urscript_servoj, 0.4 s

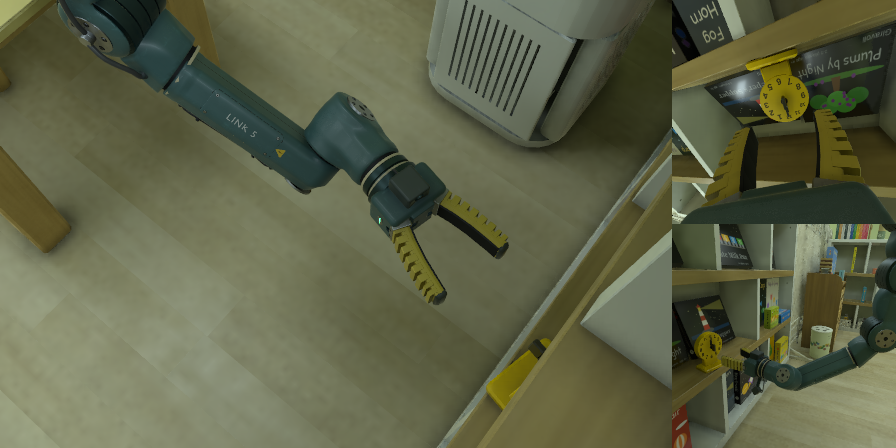R joints -14 -5 -2 65 -135 -41 -37, 460 48 94, 97 -24 0, 24 97 1, 71. Torso joints 28. Base. Camera 515 -250 867, -25 30 -92, 78 63 0
servoj([-0.2490, -0.0928, -0.0318, 1.1430, -2.3486, -0.7202, -0.6373])
rq_move(59)
set_torso([0.028])
set_base([0.000, 0.000, 0.0000])

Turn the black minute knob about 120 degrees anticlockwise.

halt
